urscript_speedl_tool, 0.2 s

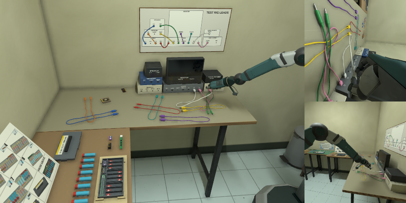R 441 704 1386, -6 64 76, -100 -3 -6, 4, tips 18 33 107, 18 59 108, 6 45 63. Base. Camera 1633, 1 51 86, 100 -2 0

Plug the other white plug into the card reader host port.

speedl(in_tool([0.000, 0.000, 0.000, 0.00, 0.00, 0.00]), a=5)
rq_move(255)
set_thumb([0.000, 0.000, 0.000])
set_index([0.000, 0.000, 0.000])
set_middle([0.000, 0.000, 0.000])
set_base([-0.165, 0.000, 0.01])
